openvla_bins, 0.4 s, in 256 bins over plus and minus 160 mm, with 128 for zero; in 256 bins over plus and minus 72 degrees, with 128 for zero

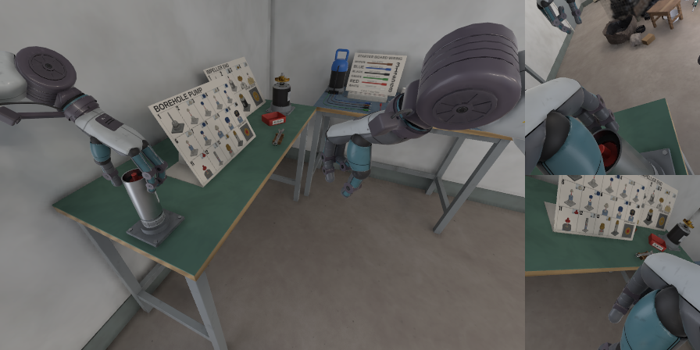R 158 14 453, -1 80 59, -36 -56 75, 16, tips 21 33 153, 23 84 155, 9 54 93. L -306 15 526, -3 81 59, -100 -8 5, 70, tips 21 -12 153, 34 -103 154, 9 -103 154. Base. Camera 494, 0 -80 -60

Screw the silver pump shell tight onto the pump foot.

128 128 128 128 128 128 32 128 128 128 128 128 128 128 128 128 129 127 128 129 80 92 152 128 128 128 128 128 128 128 128 128 128 128 128
